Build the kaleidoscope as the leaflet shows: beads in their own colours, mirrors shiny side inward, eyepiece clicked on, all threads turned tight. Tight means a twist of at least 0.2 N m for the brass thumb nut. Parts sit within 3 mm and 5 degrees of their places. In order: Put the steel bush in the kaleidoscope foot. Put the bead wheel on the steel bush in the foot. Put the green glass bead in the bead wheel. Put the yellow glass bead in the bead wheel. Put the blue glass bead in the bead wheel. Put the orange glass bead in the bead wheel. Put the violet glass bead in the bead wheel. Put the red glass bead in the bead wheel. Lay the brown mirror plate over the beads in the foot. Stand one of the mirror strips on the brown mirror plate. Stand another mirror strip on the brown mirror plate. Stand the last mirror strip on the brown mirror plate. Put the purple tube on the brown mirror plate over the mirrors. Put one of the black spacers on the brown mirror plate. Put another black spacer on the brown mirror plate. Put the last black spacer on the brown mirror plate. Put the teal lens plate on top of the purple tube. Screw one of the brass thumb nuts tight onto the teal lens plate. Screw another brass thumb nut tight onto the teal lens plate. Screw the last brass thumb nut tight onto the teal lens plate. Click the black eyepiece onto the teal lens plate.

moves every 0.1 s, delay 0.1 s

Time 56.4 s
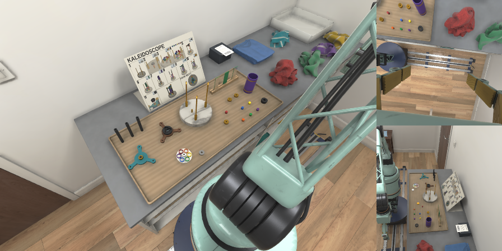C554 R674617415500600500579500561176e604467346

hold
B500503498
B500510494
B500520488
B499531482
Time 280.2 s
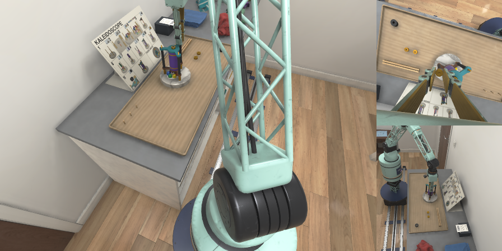C554 R488622477501600500471500404026e509473381

R500500500500518500500
R500500500500517500500
R500500500500511500500
hold
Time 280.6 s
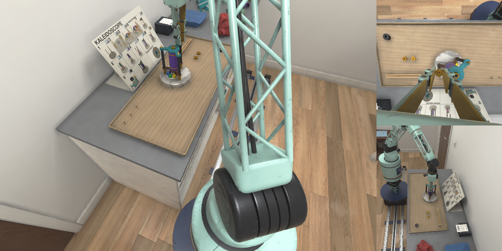C554 R488623477501600499447500415026e509473381

hold
hold
hold
R500500500500500500510
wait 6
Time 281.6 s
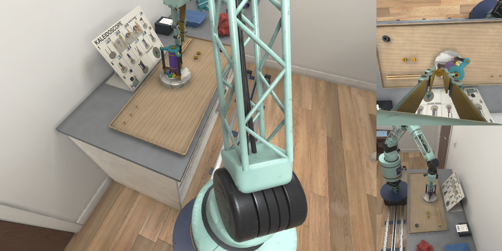C554 R488623477501600499447500415031e509473381

hold
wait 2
R500493500
R500485500
R501478501500496500500
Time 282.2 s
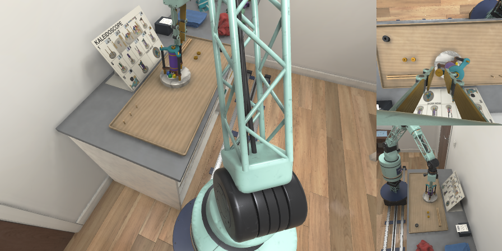C554 R488622477501600499447500415036e509473381

R502478504500491500504
R505485508500481500500
R508495512500471500500
R510504515499466500500
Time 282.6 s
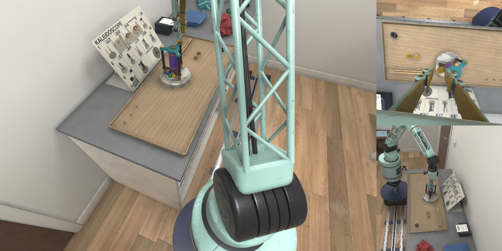C554 R489613479501600500460500408040e510470378

R510507514500465500500
R509508515500465500500
R509510515501465500500
R510512516501465500500
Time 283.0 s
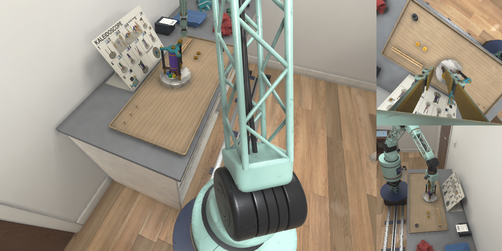C554 R493615485501600499512499401040e512475384

R510512515501465500500
R510514516501465500500
R510515516501465500500
R511517516501465500500
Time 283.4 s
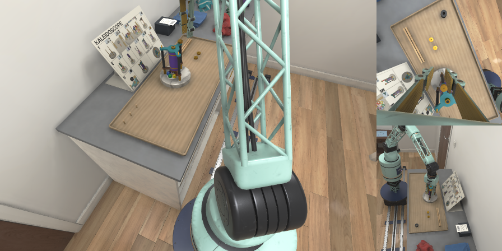C554 R497621492500600500561500421040e514480389

R511519516501465500500
R511521517501465500500
R511523517501465500500
R512528519501466500500
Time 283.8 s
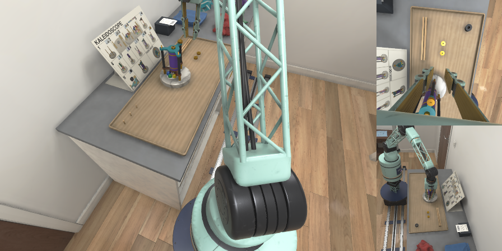C554 R502629499500600499593500464040e516487397

R513534519501467500500
R513543520501471500500
R513549519501478500500
R510547515502489500500
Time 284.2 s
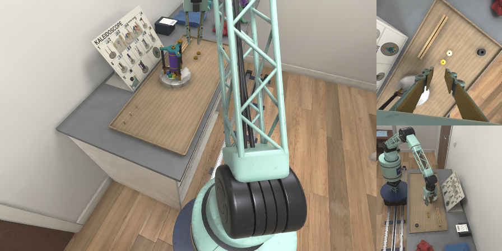C554 R507643507500600499599500512040e519499407

R506541509
R502527503502500499500
R500518501
R500509499
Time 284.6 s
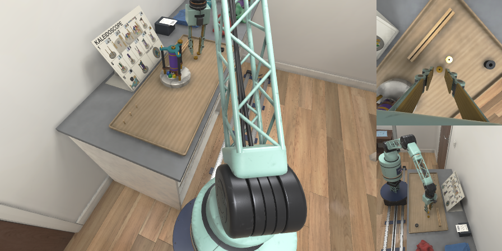C554 R510661512500600499597501523040e520511415

hold
R500502500
hold
hold
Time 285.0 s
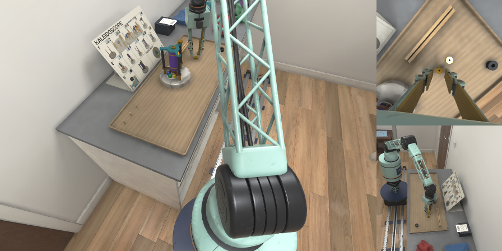C554 R510663512500600500597500522040e519511415

hold
R500505499
R501511499
R501514499
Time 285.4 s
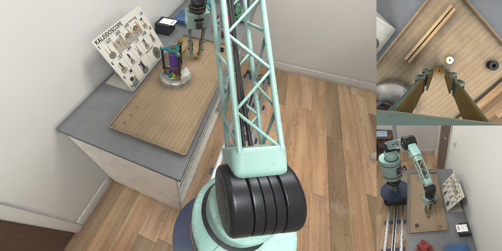C554 R510665511500600500597500522040e519511415

R501512500
R500508500
R500504500
hold
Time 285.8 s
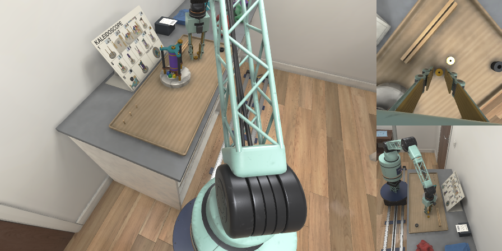C554 R511670511500600500597500522040e519514417

R500500500501500500477
hold
hold
hold
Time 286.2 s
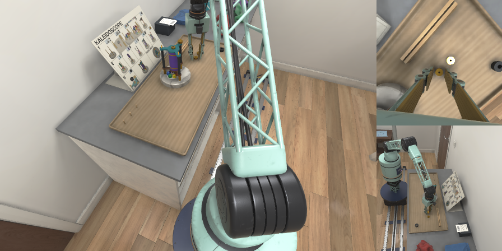C554 R511670511500600501597500522036e519514417

hold
hold
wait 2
R500491500
R500481500
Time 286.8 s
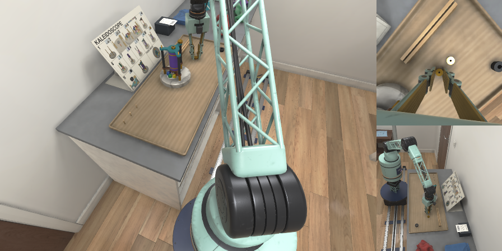C554 R511670511500600501597500522026e519514417

R500464499500499500500
R499453497499496500500
R496445491499485500500
R493447485498474500500
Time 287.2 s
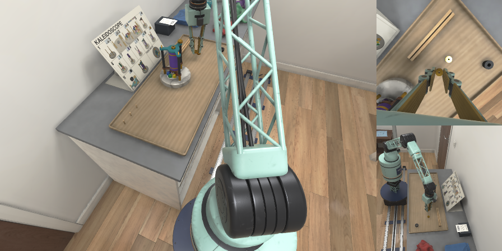C554 R510656511500600501597499525025e520505412

R492454480498467500500
R492463478498463499500
R491471478499462499500
R490475478498463500500
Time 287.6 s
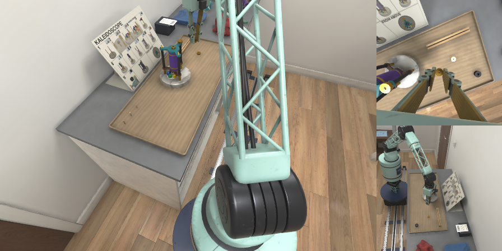C554 R507635503500600502575499566025e519491400

R491477477498463500500
R491480478498463500500
R491482477498463500500
R491483477499463500500
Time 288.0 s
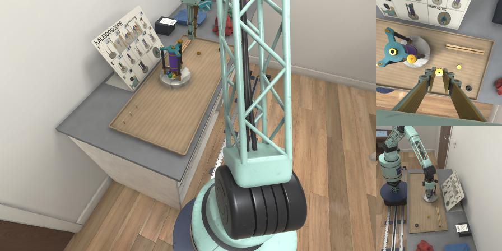C554 R503625494500600502528498596025e517481391

R490484476499463500500
R490485476499463500500
R490487477498463499500
R491487476498463500500
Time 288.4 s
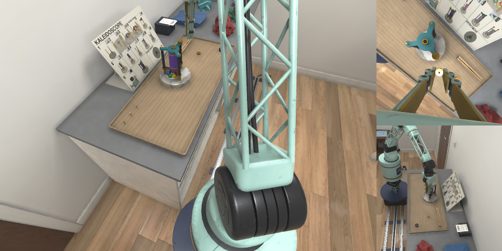C554 R499618483500600502472498596025e516473382

R490488475499463500500
R490488475499463500500
R489490474499463500500
R489491472498464500500
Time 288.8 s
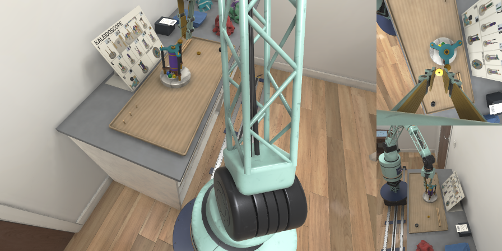C554 R495613473500600502424499565025e514466373

R488492470498464500500
R487495468498465500500
R487503468499473500500
R488510470499483500500
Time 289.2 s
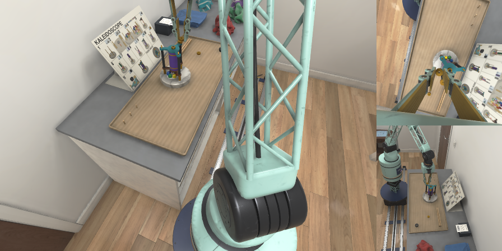C554 R490610460500600501401500516025e512459363

R492515481498492500500
R497516493
R500512500
R501505501
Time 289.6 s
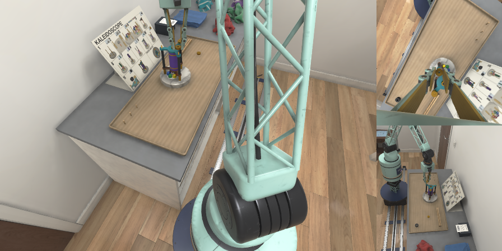C554 R486615451500600500400500500025e510458361

R501500500
hold
R500500500501500500500
R500500500
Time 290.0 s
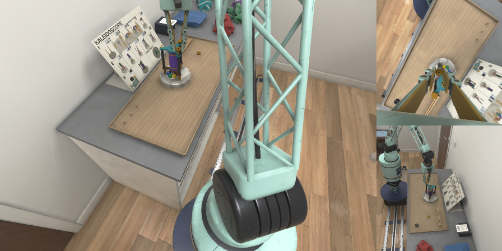C554 R487617451500600499400500500026e510459362

hold
hold
R500502501
R500505501
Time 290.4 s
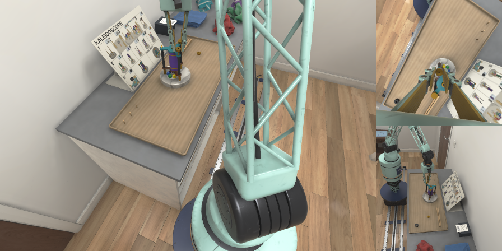C554 R487617451500600500400500500026e510459361

R500506501
R500506500
R500506500
R500506500
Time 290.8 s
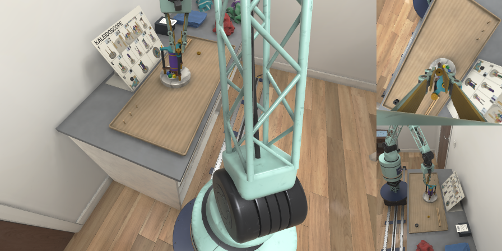C554 R486619451500600500400500500026e510460363

R500504500
R500503500
hold
hold
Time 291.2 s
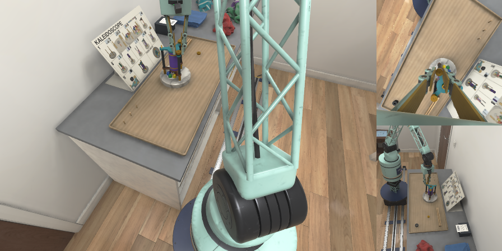C554 R486621451500600500400500500026e510460364

R500501500500517500500
R500501500500535500500
R500501500500541501500
R500501500500541501500
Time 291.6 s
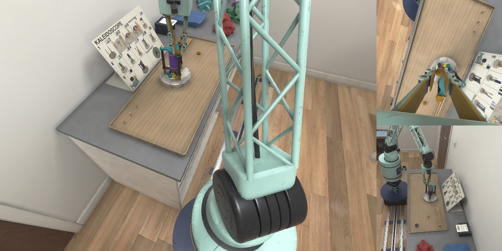C554 R486621451500600500403500526025e510460364

R500501500500541500500
R500501500500540500500
R500501500500540500500
R500501500500541500500
